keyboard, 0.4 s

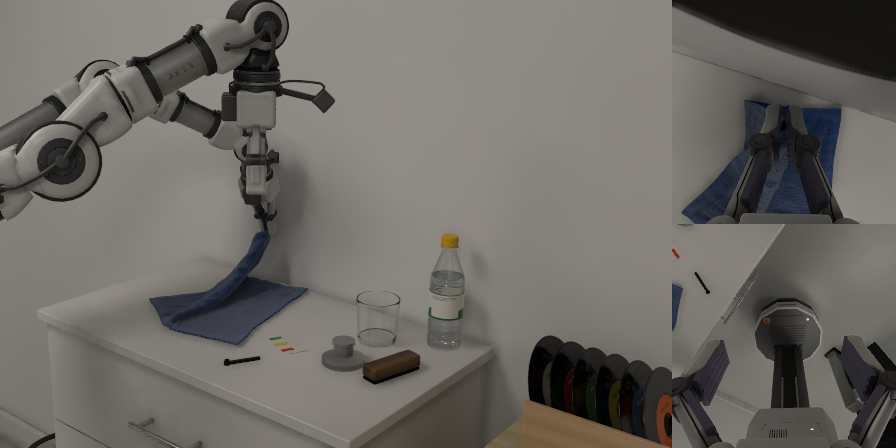R -104 288 1183, 0 100 0, 7 0 -100, 96. L -135 536 1824, 15 92 36, 92 0 -39, 4. Camera 672, 1 28 96, 100 -2 0

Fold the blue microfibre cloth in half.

R> a1 L> d16 f21 s8 z2
